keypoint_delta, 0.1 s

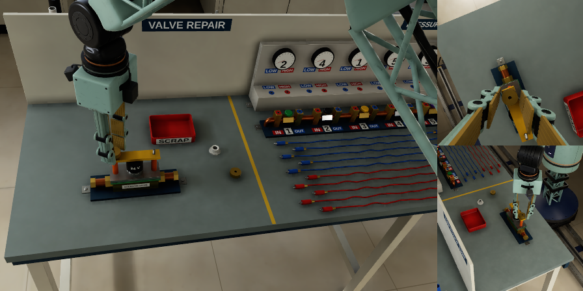R -165 726 677, 0 100 0, 30 0 96, 41. Camera 876, 8 71 70, 99 -12 0

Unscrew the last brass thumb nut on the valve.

R500500500480500510520500490
